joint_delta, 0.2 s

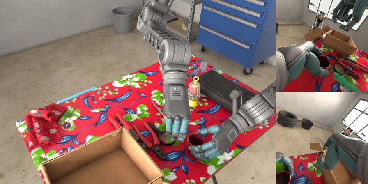R joints 27 18 -29 89 17 -57 17, 652 -126 155, 19 9 -98, 95 23 20, 16, tips 17 25 107, 17 69 108, 6 44 74, -10 41 66. L joints 22 9 -46 68 50 -18 35, 563 -79 35, 1 -81 -59, -100 -1 0, 44, tips 15 -15 124, 20 -72 125, 4 -75 125, -13 -71 122. Torso joints 398. Base. Camera 1099 -98 658, -74 -24 -63, -31 95 0

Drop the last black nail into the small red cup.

R489503506506482537506499t500500500i499500500m500500500r500500500 L500500500499501500500485t500488499i501507498m500502499r500503499 B500500500
